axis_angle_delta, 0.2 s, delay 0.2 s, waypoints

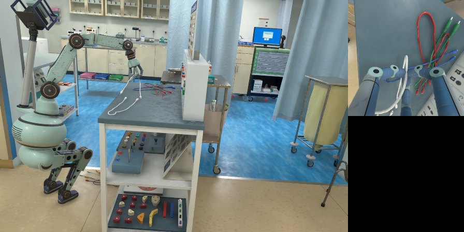R 493 -352 933, 18 -31 -93, 30 -89 35, 0, tips 0 -7 133, 6 5 133, -4 3 133. Base. Camera -1008 -1672 1336, 79 51 -33, 56 -82 7

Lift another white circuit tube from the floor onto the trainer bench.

position: 2.0 4.1 -3.2; rotation: 0.34 0.54 0.77 12.2; thumb: 0.0 0.9 -0.6; index: -1.1 -0.8 -1.0; middle: 1.1 -0.7 -0.9
base: 0.0 0.0 0.0
